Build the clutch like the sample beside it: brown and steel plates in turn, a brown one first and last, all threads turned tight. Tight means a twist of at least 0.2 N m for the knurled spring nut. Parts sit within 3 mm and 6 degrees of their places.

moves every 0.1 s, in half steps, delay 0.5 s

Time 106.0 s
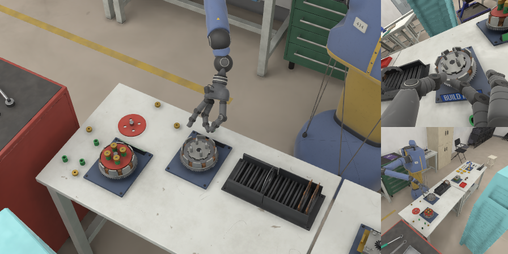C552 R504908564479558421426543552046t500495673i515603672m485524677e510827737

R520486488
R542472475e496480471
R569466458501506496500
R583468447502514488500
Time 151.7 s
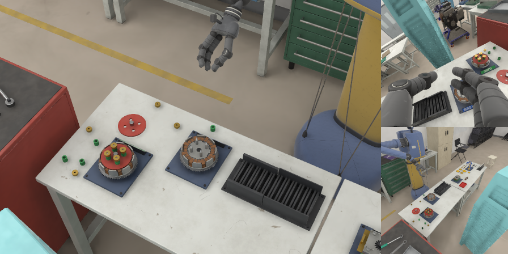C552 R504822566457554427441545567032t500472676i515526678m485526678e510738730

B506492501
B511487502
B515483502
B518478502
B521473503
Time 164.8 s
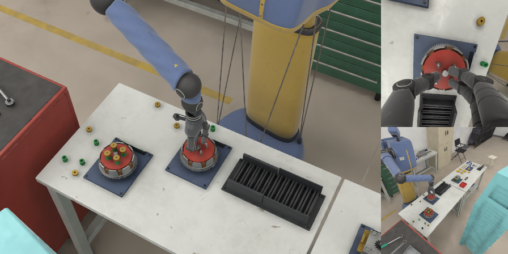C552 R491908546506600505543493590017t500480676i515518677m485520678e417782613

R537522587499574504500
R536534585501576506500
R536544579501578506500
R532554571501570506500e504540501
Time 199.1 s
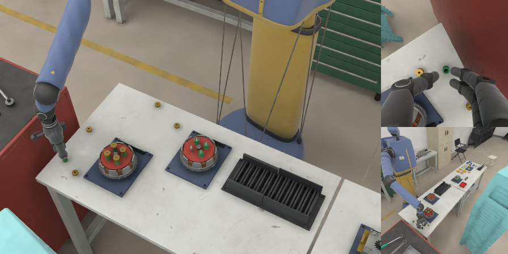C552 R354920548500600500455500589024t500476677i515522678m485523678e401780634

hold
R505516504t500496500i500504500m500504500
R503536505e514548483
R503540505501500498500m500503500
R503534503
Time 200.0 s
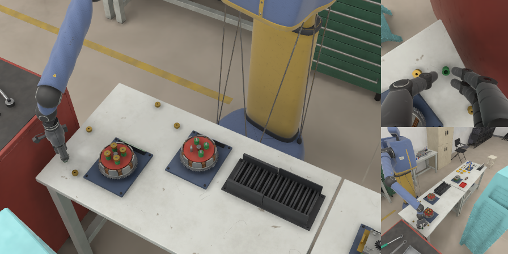C552 R354926548500600500455500589030t500473677i515525678m485526678e402784634

hold
hold
hold
hold
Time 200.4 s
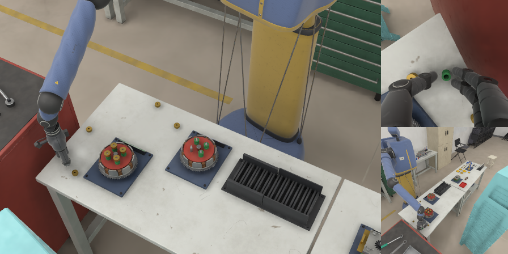C552 R354933548501600500455500589031t500472677i515526678m485526678e404790631

R503494503
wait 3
Rt500505500i500495500m500494500
hold
Rt500505500i500495500m500494500
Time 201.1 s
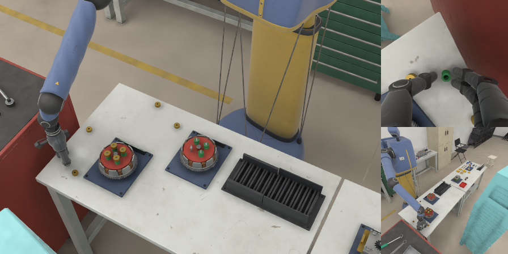C552 R354933548501600500455500589031t500472677i515526678m485526678e404790631

Rt500505500i500495500m500494500
Rt500505500i500495500m500494500
Rt500505500i500495500m500494500
Rt500505500i500495500m500494500
Rt500499500i500499500m500494500
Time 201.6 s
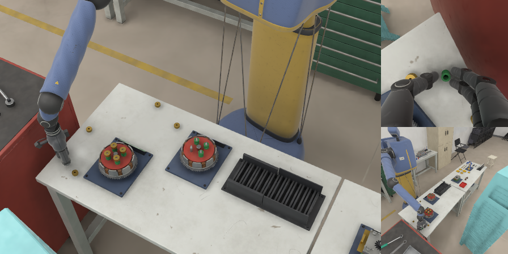C552 R354933548501600500455500589023t500477677i515522678m485522678e404790631

Rt500503499i500498499m500498499
Rt500506497i500496498m500497498
hold
Rt500507497i500495498m500496498
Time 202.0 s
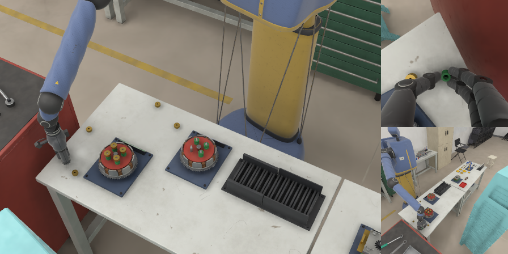C552 R354933548501600500455500589012t500482677i515517678m485516679e404790631

R503488503t500506498
R503476503
R506460502
R514444502
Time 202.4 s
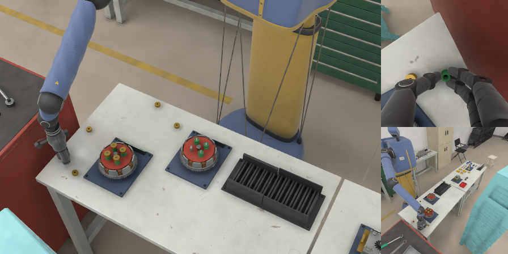C552 R354933549501600500455500589010t500482676i515516678m485514678e404790631

R531428500
R558420499t500506498
R582420498t500507498i500494498m500495498
R602426499
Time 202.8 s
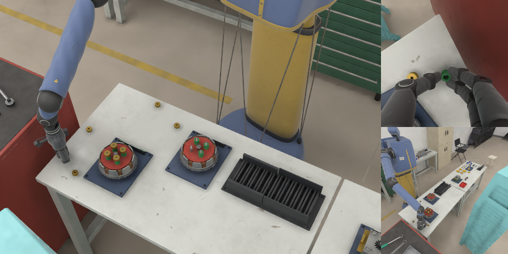C552 R354930549501600500455500589010t500483676i515516678m485514678e403789632

R615438496t500508497i500493498m500494498
R620448496
R623458496
R623464496
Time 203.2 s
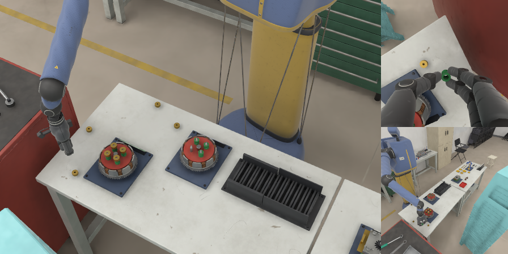C552 R363915548500600500455500589010t500483676i515516678m485514678e397777639

R626470495
R629472495e511490478
R628476497
R627480494
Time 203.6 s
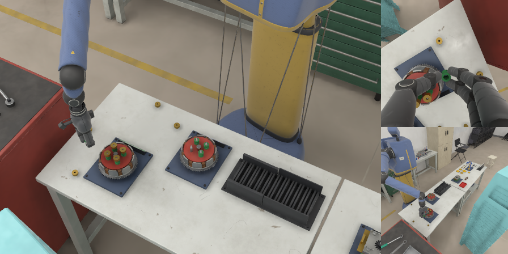C552 R384904548500600500455500589009t500483676i515516678m485514678e393766645

R629486495
R628488497
R628490497
R629494495
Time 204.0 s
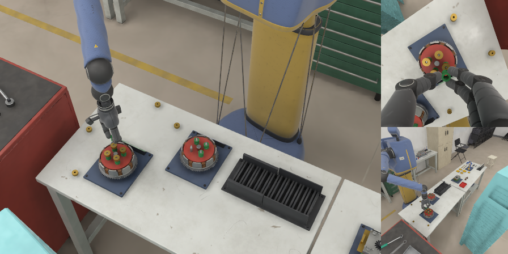C552 R410897547500600500455500589009t500483676i515516678m485514678e394762643

R630500496e537508443
R628504497
R623510496
R615522496
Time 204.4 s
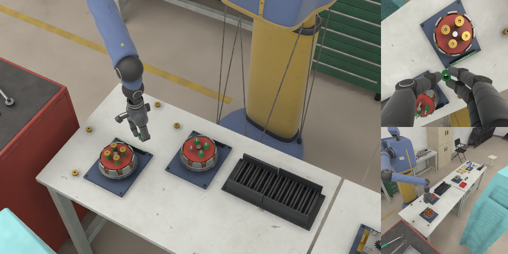C552 R441894546500600500455500589009t500483676i515516678m485514678e398762636

R589528496
R558534499
R531528500
hold
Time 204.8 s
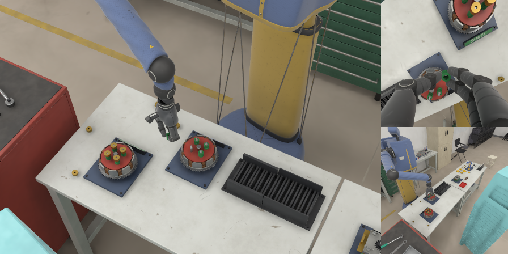C552 R468894545500600500455500589009t500483676i515516678m485514678e406763624

hold
hold
hold
hold
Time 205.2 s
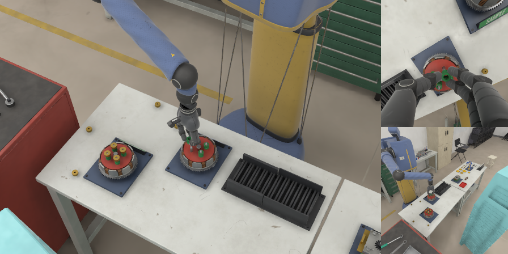C552 R484900544500600500455500589009t500483676i515516678m485514678e414770614

hold
R503500500
hold
hold
hold
